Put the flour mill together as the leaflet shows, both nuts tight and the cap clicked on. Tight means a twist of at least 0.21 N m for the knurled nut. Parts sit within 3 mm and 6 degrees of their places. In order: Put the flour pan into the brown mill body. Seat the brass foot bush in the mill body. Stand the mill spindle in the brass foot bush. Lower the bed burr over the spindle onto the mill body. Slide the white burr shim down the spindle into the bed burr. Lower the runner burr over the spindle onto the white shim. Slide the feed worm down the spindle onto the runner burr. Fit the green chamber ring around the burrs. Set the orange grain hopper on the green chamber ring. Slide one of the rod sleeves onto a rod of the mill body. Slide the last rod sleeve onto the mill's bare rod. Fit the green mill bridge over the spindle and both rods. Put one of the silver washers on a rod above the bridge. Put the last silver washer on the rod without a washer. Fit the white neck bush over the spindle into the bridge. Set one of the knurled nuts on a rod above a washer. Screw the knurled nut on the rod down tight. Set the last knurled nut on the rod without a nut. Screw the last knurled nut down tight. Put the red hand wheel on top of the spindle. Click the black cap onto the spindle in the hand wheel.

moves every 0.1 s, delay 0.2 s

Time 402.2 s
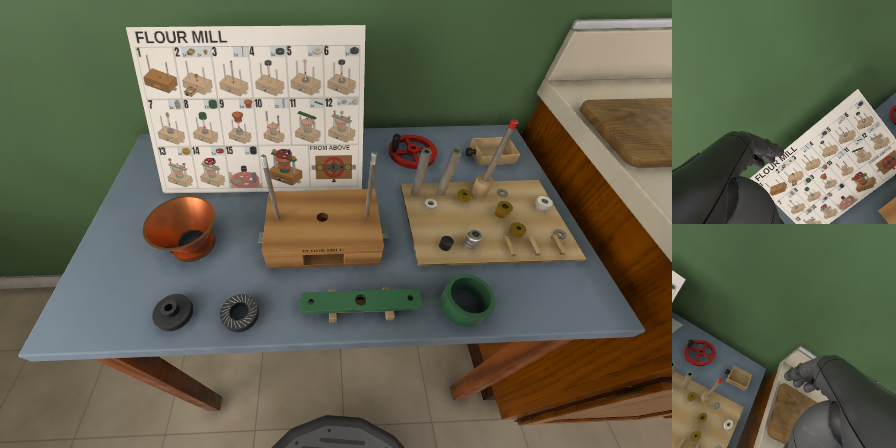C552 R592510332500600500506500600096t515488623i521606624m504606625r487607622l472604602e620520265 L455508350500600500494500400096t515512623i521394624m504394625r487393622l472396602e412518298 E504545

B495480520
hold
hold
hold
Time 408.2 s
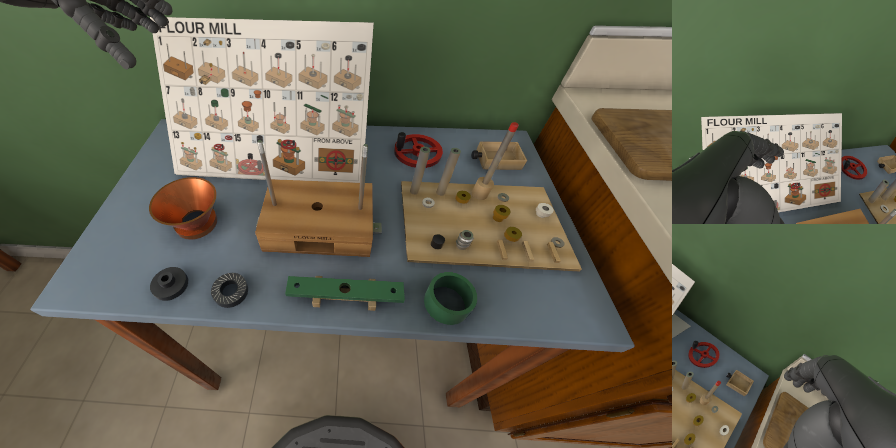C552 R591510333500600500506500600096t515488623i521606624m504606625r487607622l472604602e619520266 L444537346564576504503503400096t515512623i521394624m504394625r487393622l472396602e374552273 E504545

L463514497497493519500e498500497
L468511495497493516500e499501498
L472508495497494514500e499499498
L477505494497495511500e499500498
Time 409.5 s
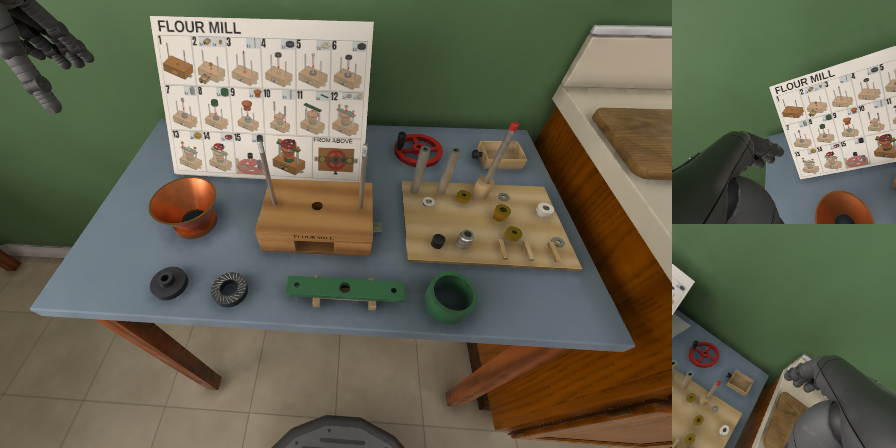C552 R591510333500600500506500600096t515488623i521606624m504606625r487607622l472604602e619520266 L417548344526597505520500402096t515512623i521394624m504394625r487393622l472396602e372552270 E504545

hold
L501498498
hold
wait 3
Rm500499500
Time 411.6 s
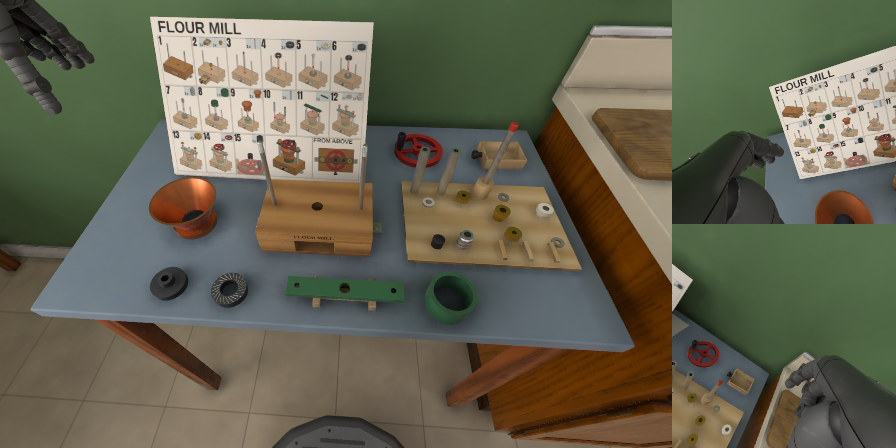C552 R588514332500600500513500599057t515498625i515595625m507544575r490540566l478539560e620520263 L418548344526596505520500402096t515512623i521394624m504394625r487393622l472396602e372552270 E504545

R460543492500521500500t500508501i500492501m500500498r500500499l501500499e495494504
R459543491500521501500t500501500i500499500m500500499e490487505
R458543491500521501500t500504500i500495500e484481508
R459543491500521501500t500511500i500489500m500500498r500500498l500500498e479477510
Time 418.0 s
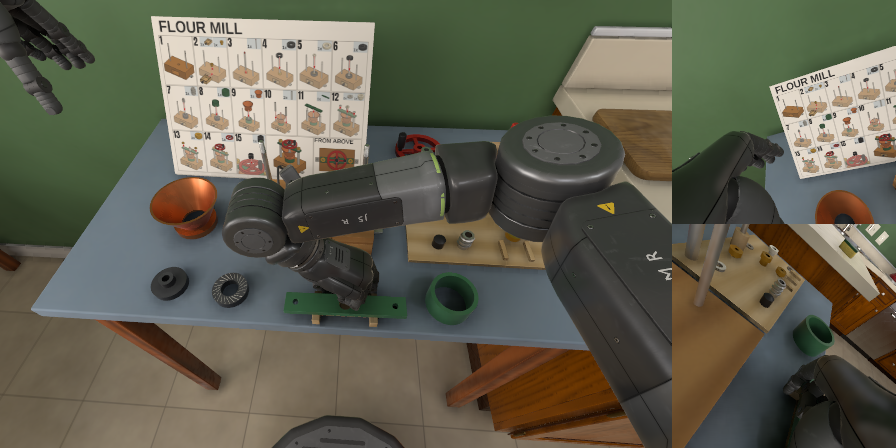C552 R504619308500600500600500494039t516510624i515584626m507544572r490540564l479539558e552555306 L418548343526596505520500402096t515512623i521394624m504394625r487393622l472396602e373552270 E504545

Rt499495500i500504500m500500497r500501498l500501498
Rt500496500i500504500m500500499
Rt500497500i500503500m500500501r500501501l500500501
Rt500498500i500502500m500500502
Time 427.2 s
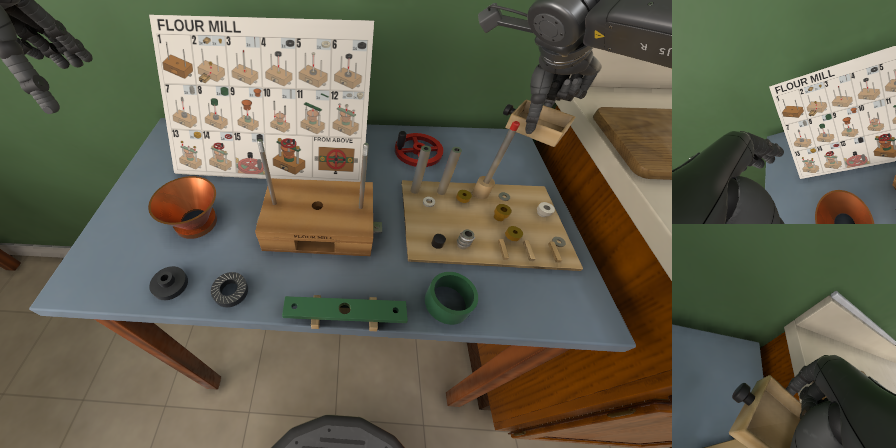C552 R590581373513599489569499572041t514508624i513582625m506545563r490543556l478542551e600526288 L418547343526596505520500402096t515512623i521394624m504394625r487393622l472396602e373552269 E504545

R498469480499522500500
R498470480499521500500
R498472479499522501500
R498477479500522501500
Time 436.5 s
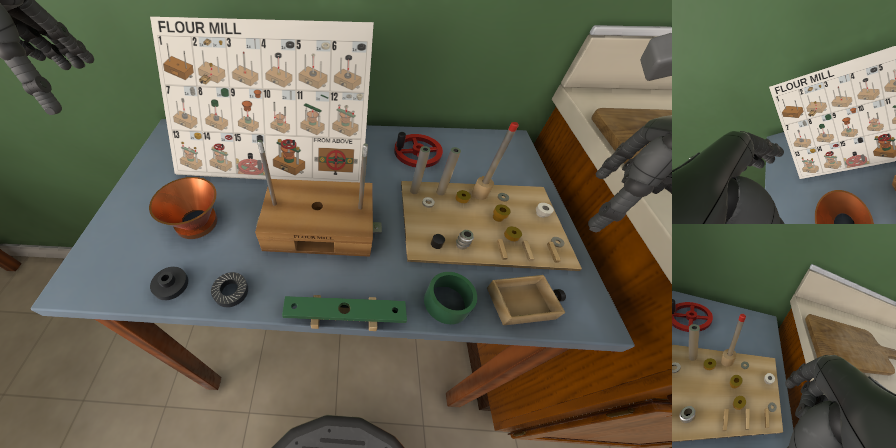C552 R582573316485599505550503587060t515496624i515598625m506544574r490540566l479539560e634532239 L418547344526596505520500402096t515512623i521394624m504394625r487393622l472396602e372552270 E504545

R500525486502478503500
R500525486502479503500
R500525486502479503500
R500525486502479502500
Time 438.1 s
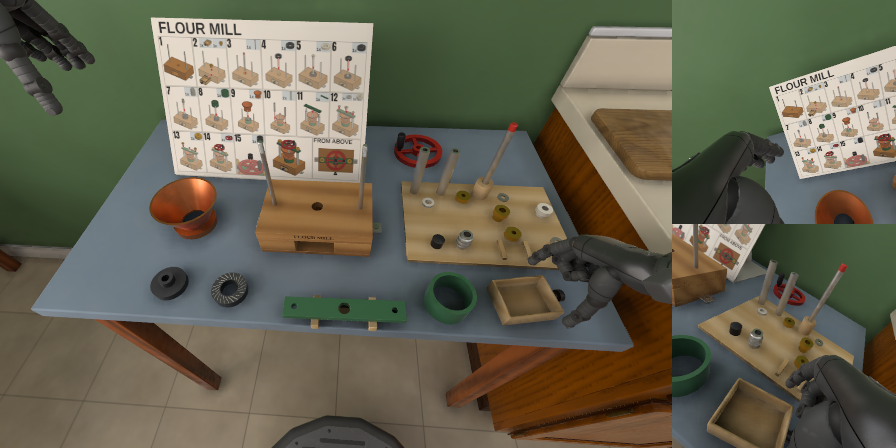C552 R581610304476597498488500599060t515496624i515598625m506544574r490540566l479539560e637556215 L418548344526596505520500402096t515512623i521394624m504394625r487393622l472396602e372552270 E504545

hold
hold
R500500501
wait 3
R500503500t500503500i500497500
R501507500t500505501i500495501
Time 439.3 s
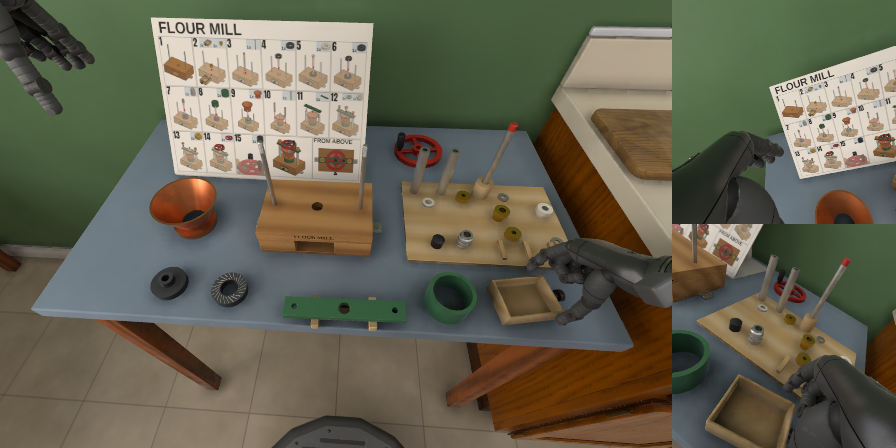C552 R581614305476597498488500599045t515506625i516588626m506544573r490541565l479539558e637556216 L418548344526596505520500402096t515512623i521394624m504394625r487393622l472396602e372552270 E504545

R500505500i500506499
hold
Rt500498500
Rt500503500i500497500
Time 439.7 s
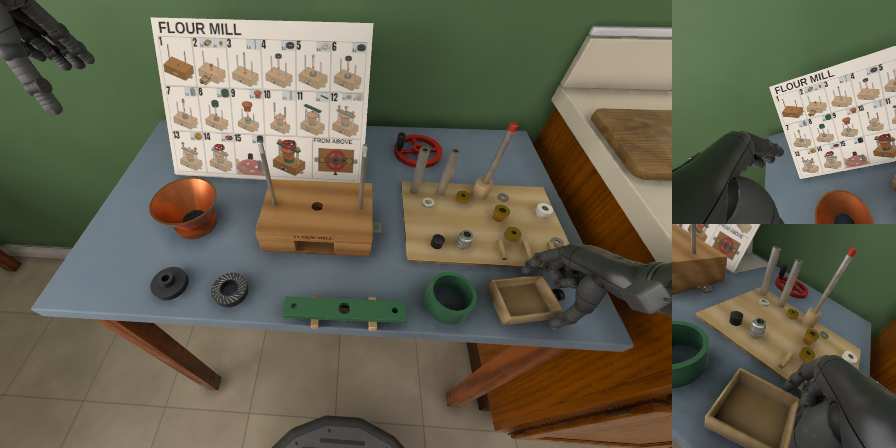C552 R581617305476597498488500599053t515500625i515593625m506544574r490540566l478539559e637555217 L418548344526596505520500402096t515512623i521394624m504394625r487393622l472396602e372552270 E504545

Rt500505500i500494500
Ri500494500
Rt500504500i500494500
Rt500504500i500494500
Rt500504500i500494500
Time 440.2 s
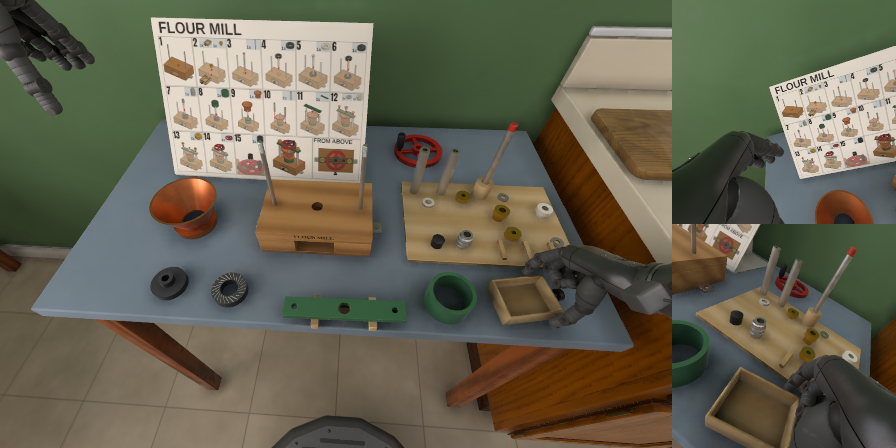C552 R581617305476597498488500599047t515504624i515588625m506544574r490541566l478539559e637555217 L418548344526596505520500402096t515512623i521394624m504394625r487393622l472396602e372552270 E504545

Rt500504500i500499500
Rt500512500i500488500m500500499r500500499l501500499
Rt501525498i502475497m500500497r500500497l501500497
Rt502535494i503464492
Rm500500497r500500497l501500497
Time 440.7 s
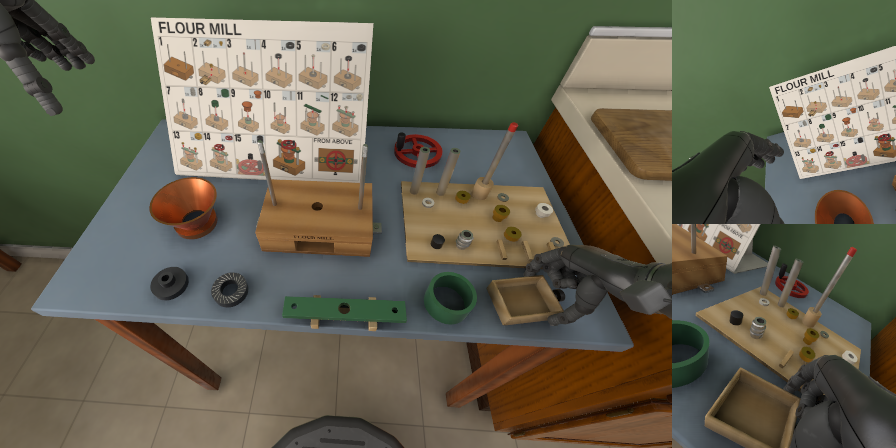C552 R581617305476597498488500599041t515508625i515583625m506544573r490541565l479539558e637555217 L418548344526596505520500402096t515512623i521394624m504394625r487393622l472396602e372552270 E504545

Rt503536493i504465492m500500497r500500497
Rm500500497l500500498
Rt502536493m500500497r500500497l500500498
hold
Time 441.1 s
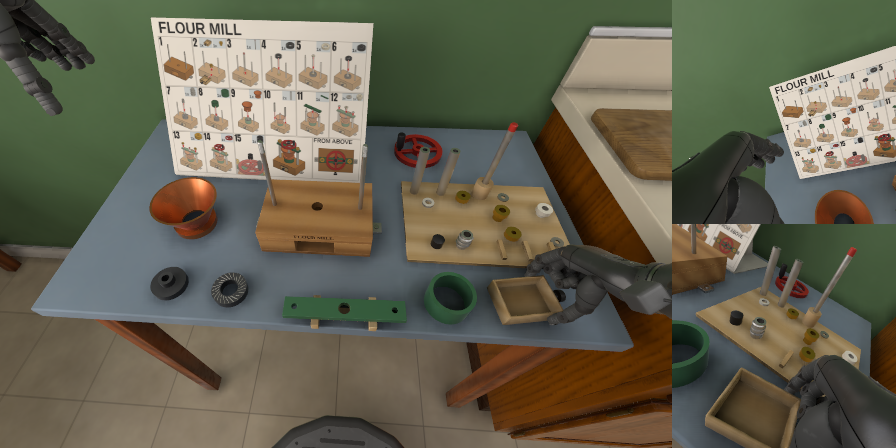C552 R581617305476597498488500599040t515508625i515583625m506544569r490540561l479539555e637555217 L418548344526596505520500402096t515512623i521394624m504394625r487393622l472396602e372552270 E504545

Rm500500497r500501497l500501498
R500496500
R500489500m500500497r500501498l500501498
R498481503500502500500
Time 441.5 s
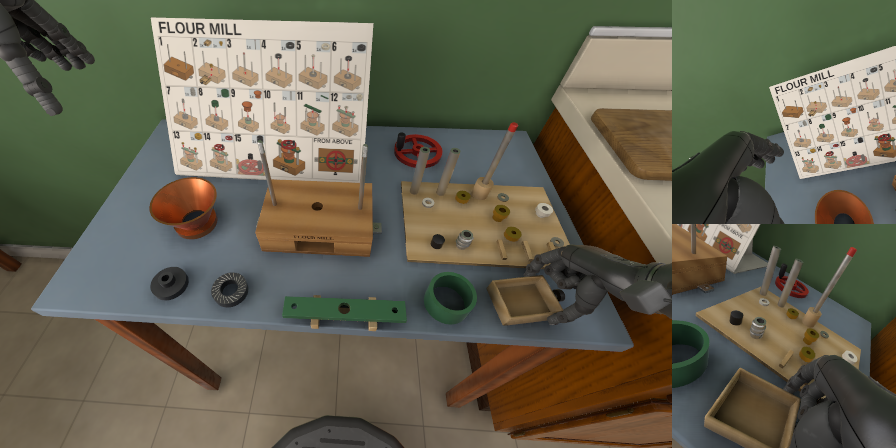C552 R581617305476597497488500599040t515509625i515583625m506544565r490541558l479540553e637555217 L418548344526596505520500402096t515512623i521394624m504394625r487393622l472396602e372552270 E504545

R494476507500505499500
R488474513500510499500m500501499r499501499l500501499
R481472521500515498500
R476472527499519498500
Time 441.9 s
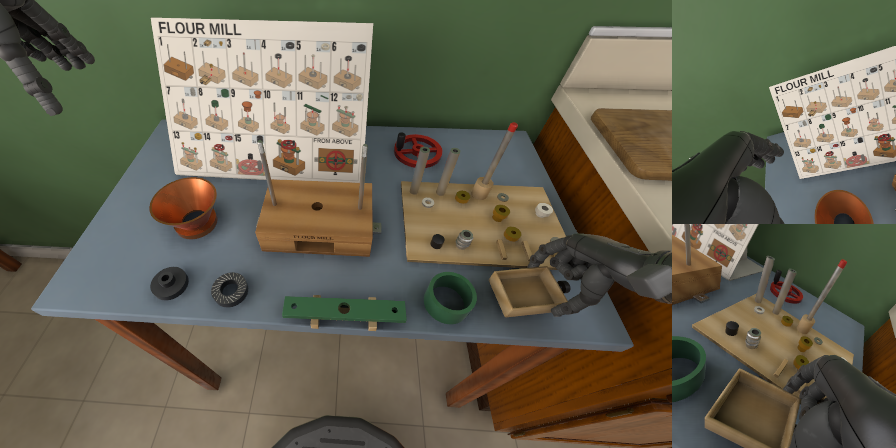C552 R580610307476597498492500600040t515509625i515583625m506544564r490541557l478541551e637555217 L418548344526596505520500402096t515512623i521394624m504394625r487393622l472396602e372552270 E504545

R474471530500520498500e495473561
R473472529500521498500e490473563
R473473527500521498500
R471475524499521499500
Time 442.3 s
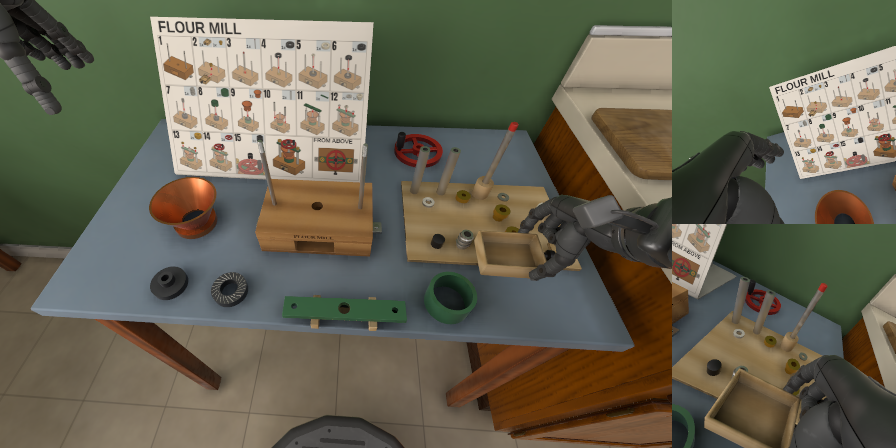C552 R572599316479598503516500599040t515509625i515583625m506545563r490542556l478542551e637546234 L418547343526597505520500402096t515512623i521394624m504394625r487393622l472396602e372552270 E504545

R470479519499521499500
R467483513499521499500
R465487508499520498500
R462492502499521498500
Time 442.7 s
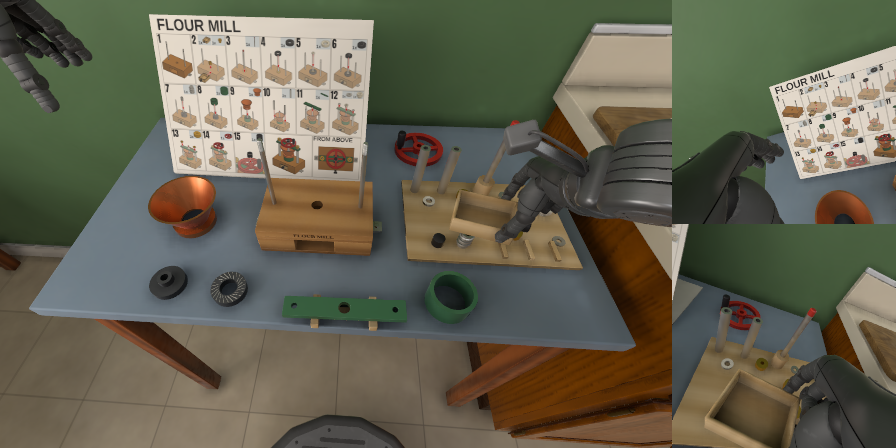C552 R561591325483598508542501591040t515509625i515583625m506545563r490542556l478542551e629535257 L418547343526597505520500402096t515512623i521394624m504394625r487393622l472396602e373552270 E504545

R459497496499521498500
R456500491499521499500
R455503488498521499500
R454505486498521500500e436485539
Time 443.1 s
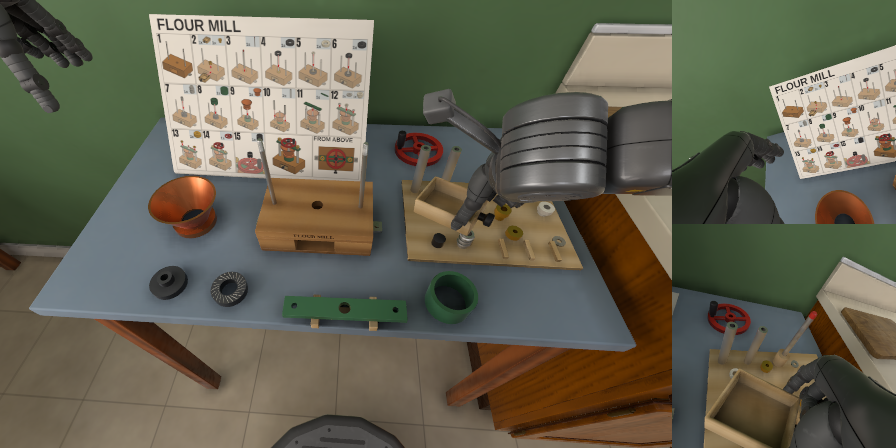C552 R547588326488599510565500576040t515509625i515583626m506545563r490542556l478542551e613527277 L418547343526597505520500402096t515512623i521394624m504394625r487393622l472396602e373552270 E504545

R455506485498521499500e433477530
R455505485498520499500e429472521
R455506484498521499500t504535493r500501499e430484518
R455505485498521500500e435496515
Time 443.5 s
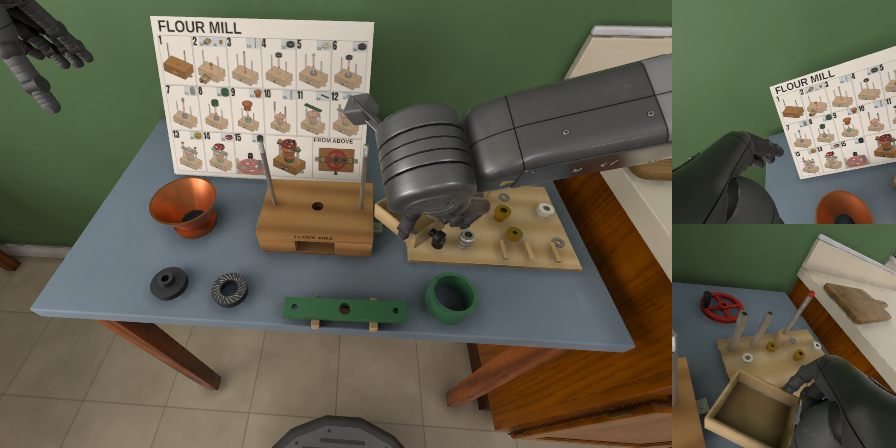C552 R530591321492599511583501556040t515509625i515583626m506545563r490542556l478542551e590521292 L418547343526596505520500402096t515512623i521394624m504394625r487393622l472396602e373552270 E504545

R456506484498521500500
R456505485498520499500e445517513
R455505485498520499500e448528514
R454506485498520500500e450532510
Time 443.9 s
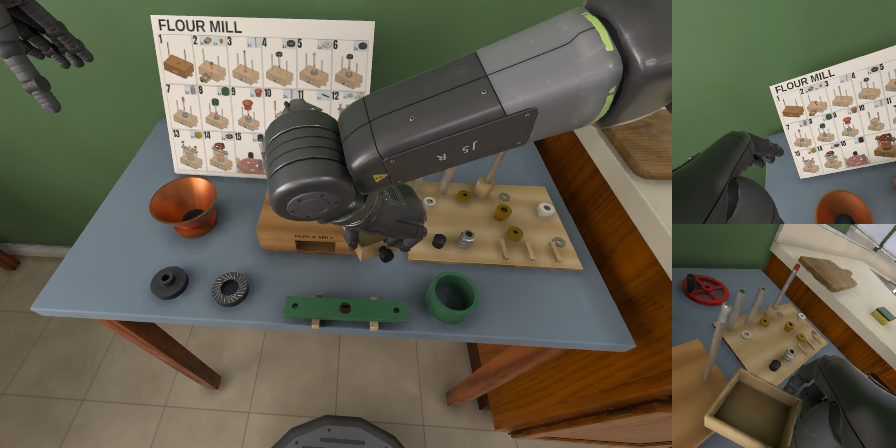C552 R513593316496599510595501531040t516509625i515583625m506545563r490543556l478542551e566518298 L418547343526596505520500402096t515512623i521394624m504394625r487393622l472396602e373552270 E504545

R456506486498520500500e450526504
R461509487498518500500e457524501
R470514489499514500500e465527501
R482521493499509500500e479530502
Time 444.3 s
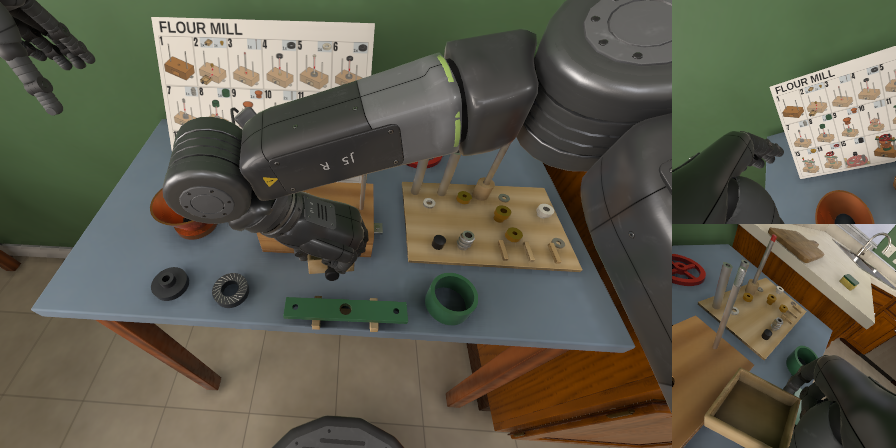C552 R496596311500600508600500505040t516509625i515583625m506545563r490543556l478542551e547528302 L418548343526596505520500402096t515512623i521394624m504394625r487393622l472396602e373552270 E504545

R492527497e488531503
R498527499e493525502
R500522499e498519502
R501513499e498511501
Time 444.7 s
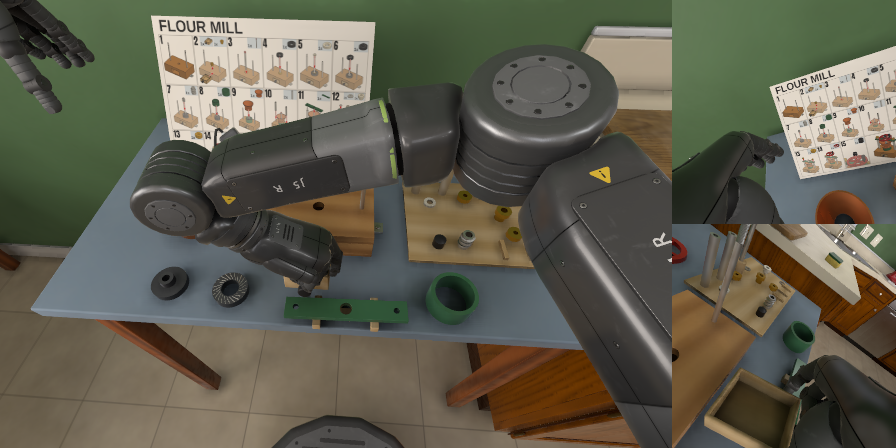C552 R489606308501600507600499494040t516509625i515583625m506545563r490543556l478542551e537541303 L418548343526596505520500402096t515512623i521394624m504394625r487393622l472396602e373552270 E504545

Rt501535493e498505500
R501500499
hold
hold
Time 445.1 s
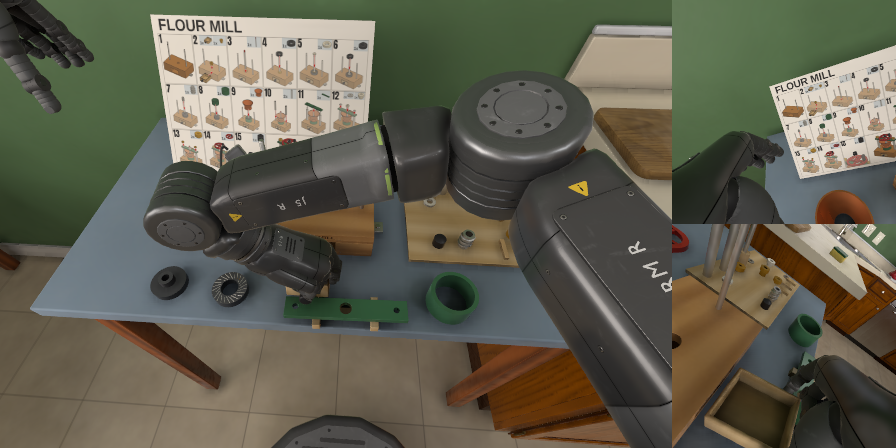C552 R489609308501600507600499495040t516509625i515583625m506545563r490543556l478542551e537544303 L418547343526596505520500402096t515512623i521394624m504394625r487393622l472396602e373552270 E504545

hold
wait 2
R502498498
hold
hold
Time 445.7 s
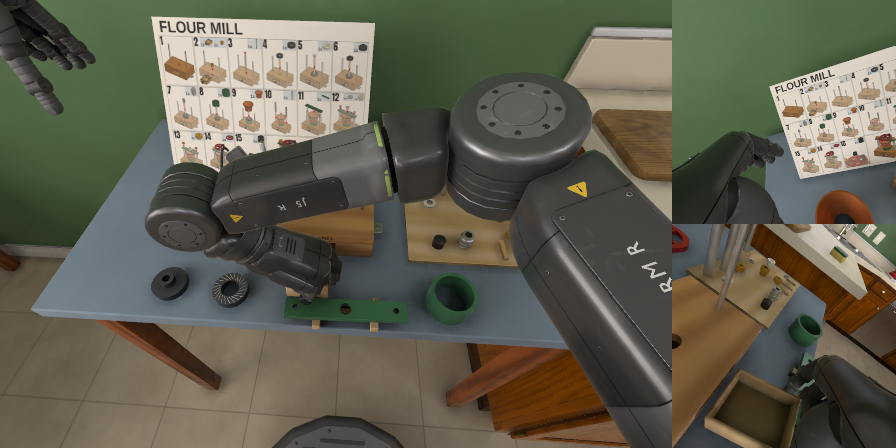C552 R489610308501600507600500495040t515509625i515583625m506545563r490543556l478542551e537544303 L418548343526596505520500402096t515512623i521394624m504394625r487393622l472396602e373552270 E504545

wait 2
R501501500501501500500
R501502502e499509501
R501503503501502500500e499511501
R502503503501501499500
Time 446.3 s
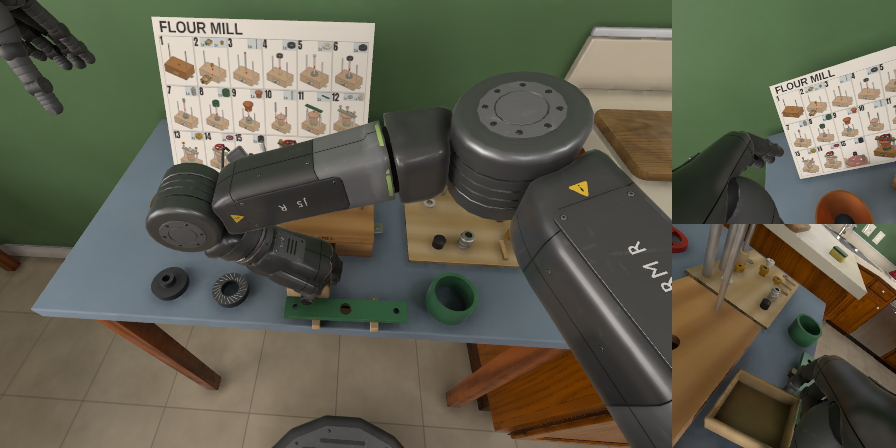C552 R489610309501600508600500494040t515509625i515583625m506545563r490543556l478542551e537544303 L418548343526596505520500402096t515512623i521394624m504394625r487393622l472396602e373552270 E504545

R502502503502501499500
R502502502
R501501503502500500500
R501500504502500500500
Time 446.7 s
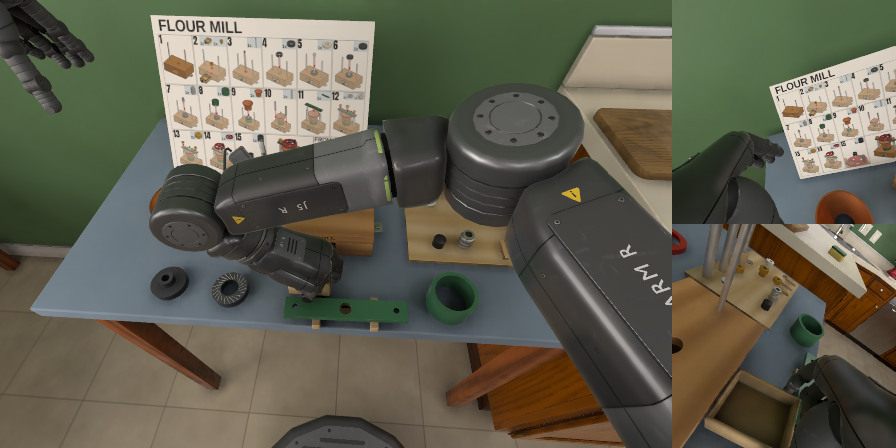C552 R490611310502600509600499492040t515509625i515583625m506545563r490543556l478542551e537546303 L418547343526596505520500402096t515512623i521394624m504394625r487393622l472396602e373552270 E504545

R501500504502500500500
R501500504502500500500
R501501503503500500500
R501501504503500500500
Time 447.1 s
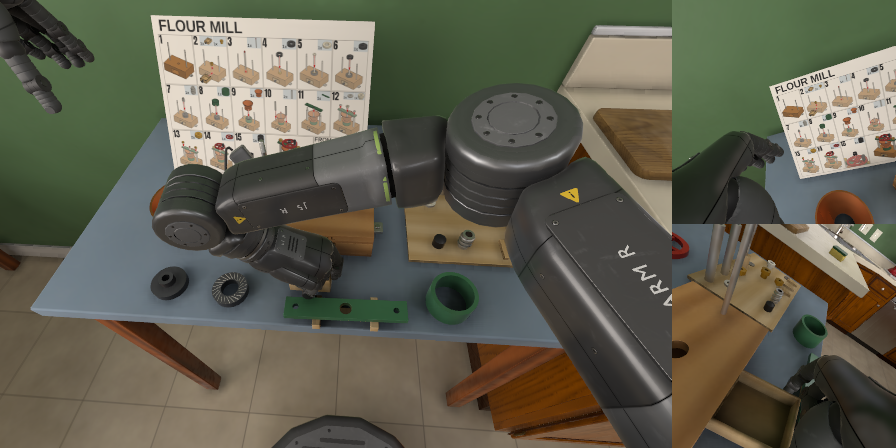C552 R490611312502599511600499492040t515509625i515583625m506545563r490543556l478542551e537546303 L418547343526596505520500402096t515512623i521394624m504394625r487393622l472396602e373552270 E504545

R501501503503500500500e499504500
R501501503504500500500e499507500
R501501502505500500500e499507500
R501501502506500500500e499505500
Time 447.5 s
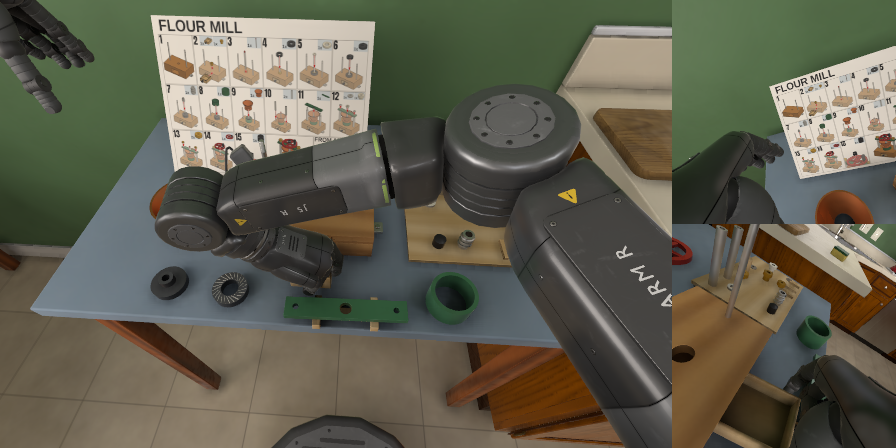C552 R490612313502599514600499492040t515509625i515583625m506545563r490543556l478542551e537546303 L418547343526596505520500402096t515512623i521394624m504394625r487393622l472396602e373552270 E504545

R501501501
hold
hold
hold
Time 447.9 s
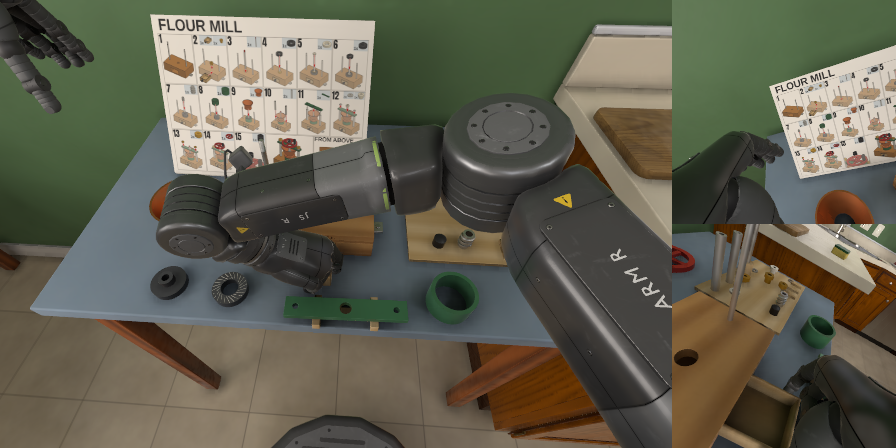C552 R490613314502598520600499492040t515509625i515583625m506545563r490543556l478542551e537548303 L418547343526596505520500402096t515512623i521394624m504394625r487393622l472396602e373552270 E504545

R501500501504499500500
R501502505507499499500
R502502511507499499500t503535493i503465491
R502500516e499505500
R503499518e501505500
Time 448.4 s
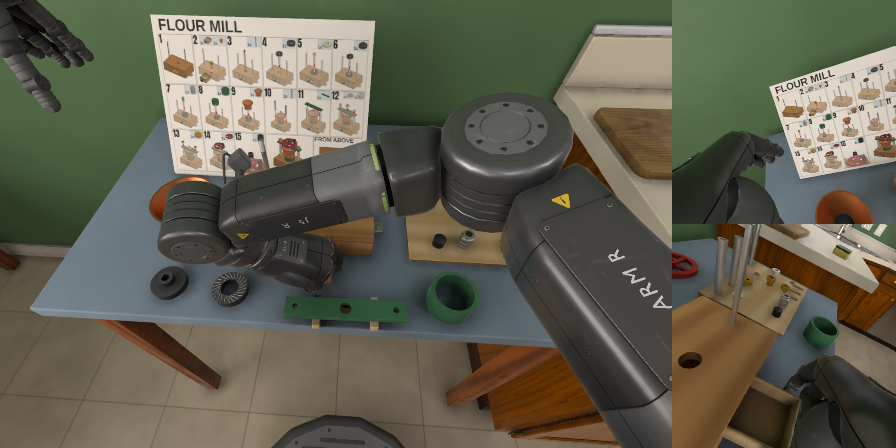C552 R490613316503597525600499493040t515509625i515583625m506545563r490543556l478542551e536548303 L418547343526596505520500402096t515512623i521394624m504394625r487393622l472396602e373552270 E504545

R503499516e501506500
R502500512
R501500508
R501500504
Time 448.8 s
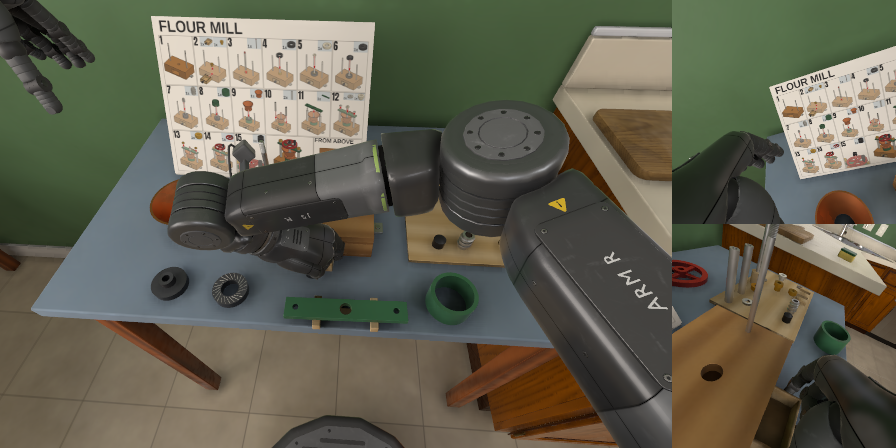C552 R491614323503596527600499493040t516508625i514582625m506545563r490543556l478542551e537550303 L418548343526596505520500402096t515512623i521394624m504394625r487393622l472396602e373552270 E504545

R501499501
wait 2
Rt501519498i502482498
Rt501500500i500499500
Rt500499500i500501500
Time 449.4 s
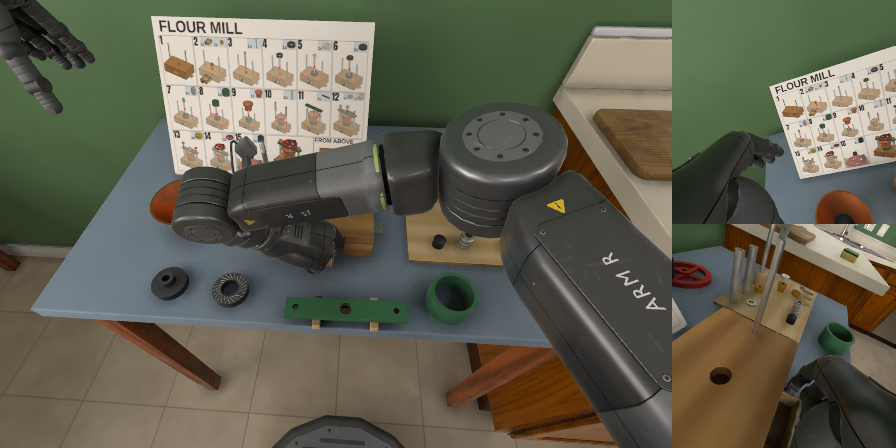C552 R491614325503596527600499493040t516508625i514582625m506545563r490543556l478542551e537550303 L418548343526596505520500402096t515512623i521394624m504394625r487393622l472396602e373552270 E504545

Rt500499500i500501500
Rt500499500i500502500
Rt500498500i500502500
Rt499495500i500507500m500499504r500499504l500499503
Rt499497500m500498507r500499503
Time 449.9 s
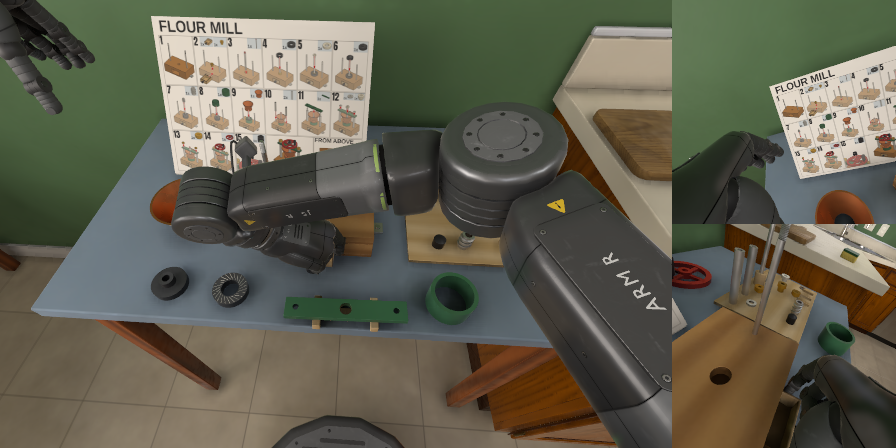C552 R491614325503596527600499493045t516505624i514585625m506545563r490543556l478542551e537550303 L418548343526596505520500402096t515512623i521394624m504394625r487393622l472396602e373552270 E504545

Ri501504500m500498507r500498506l501498506
Rm500500506r500499504l501499504
Rt500501500m500501504l500500503
Rm500501503r500500502l500500502
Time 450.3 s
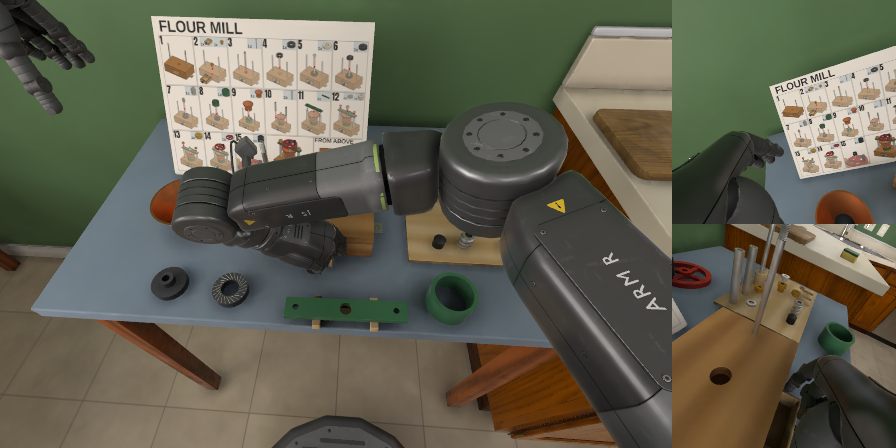C552 R491614325503596527600499493051t515501624i515592625m506542570r490541561l478540555e537550303 L418548343526596505520500402096t515512623i521394624m504394625r487393622l472396602e373552270 E504545

Rr500500502
Rr500500502l501500502
R500499496r500500502
R500499490l501500501
R500499482
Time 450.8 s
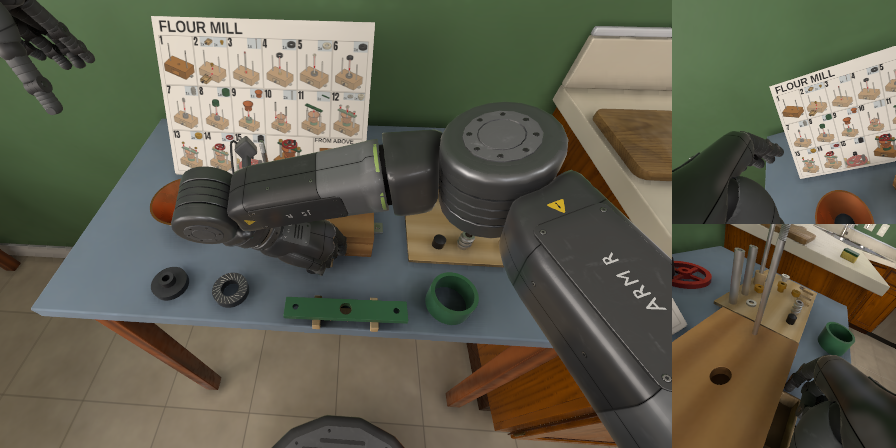C552 R491614324503596527600499493050t515502624i515592625m506544574r490541565l479540559e537550303 L418548343526596505520500402096t515512623i521394624m504394625r487393622l472396602e373552270 E504545

R500499476e496498499
R500499473e496496499
R500499473e495496499
R504500478e499498500
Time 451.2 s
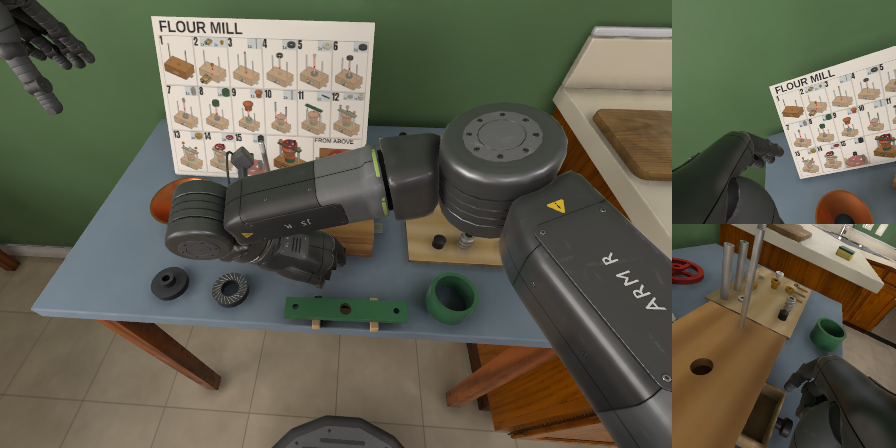C552 R490615318503596527600499493050t515502624i515592625m506544574r490541565l479539559e537551303 L418548343526596505520500402096t515512623i521394624m504394625r487393622l472396602e373552270 E504545

R511500485e507499502
R518501493
R522502497
R521501499
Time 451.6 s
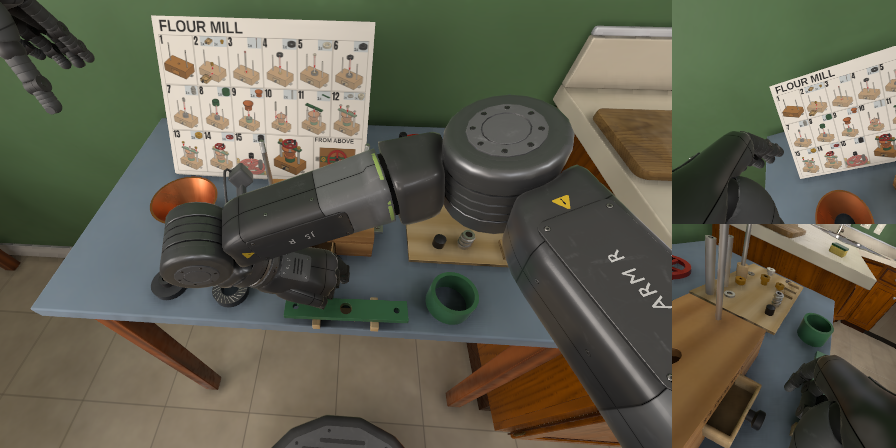C552 R492614311503596527600499494050t515502624i515592625m506544574r490541565l479539559e537549303 L418547343526596505520500402096t515512623i521394624m504394625r487393622l472396602e374552270 E504545

R518501499
R512500499e509505501
hold
hold
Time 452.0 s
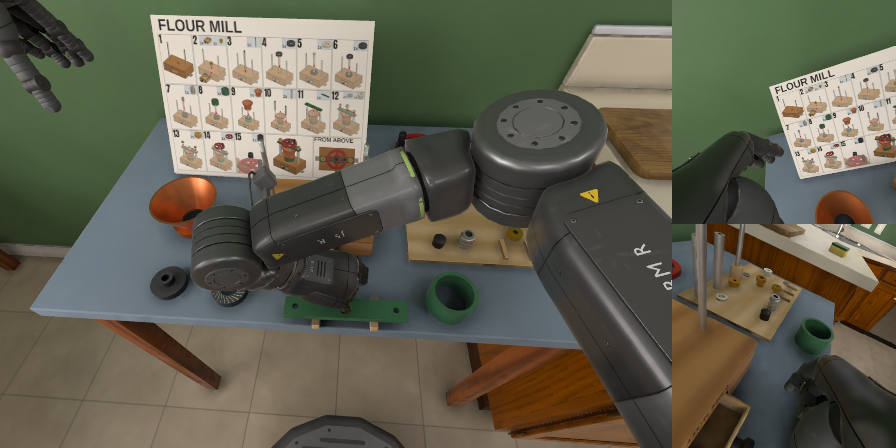C552 R500615311503596527600499493050t515502624i515592625m506544574r490541565l479539559e545549305 L418547343526596505520500402096t515512623i521394624m504394625r487393622l472396602e373552270 E504545

hold
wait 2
R501499501
R501499503
R501499505
